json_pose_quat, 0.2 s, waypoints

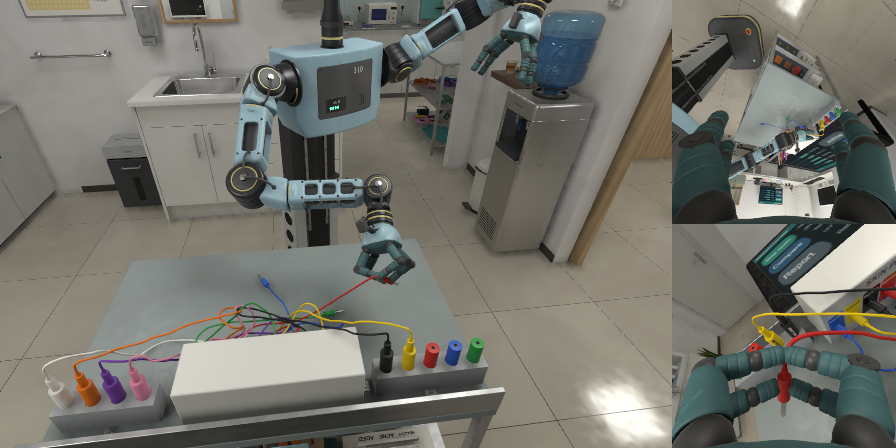R 592 -264 176, 69 -49 -53, -72 -49 -49, 0, tips 18 -4 106, 19 5 107, -19 11 107, -19 -11 107. L 452 227 506, -1 -40 -91, 100 -3 0, 112, tips 19 66 131, 19 -66 131, -19 -66 131, -19 66 131. Base. Camera 991 -684 734, -66 49 -57, 60 80 -1
{"right": {"position": [0.592, -0.264, 0.176], "rotation": [0.001, 0.715, -0.505, 0.483], "gripper": 0.000, "thumb": [0.018, -0.004, 0.106], "index": [0.019, 0.005, 0.107], "middle": [-0.019, 0.011, 0.107], "ring": [-0.019, -0.011, 0.107]}, "left": {"position": [0.452, 0.227, 0.506], "rotation": [0.144, 0.702, 0.682, -0.149], "gripper": 0.112, "thumb": [0.019, 0.066, 0.131], "index": [0.019, -0.066, 0.131], "middle": [-0.019, -0.066, 0.131], "ring": [-0.019, 0.066, 0.131]}, "base": [0.000, 0.000, 0.000]}

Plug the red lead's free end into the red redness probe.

{"right": {"position": [0.650, -0.257, 0.221], "rotation": [0.061, 0.719, -0.358, 0.592], "thumb": [0.019, 0.009, 0.093], "index": [0.019, -0.016, 0.083], "middle": [-0.019, -0.011, 0.084], "ring": [-0.019, 0.011, 0.084]}}
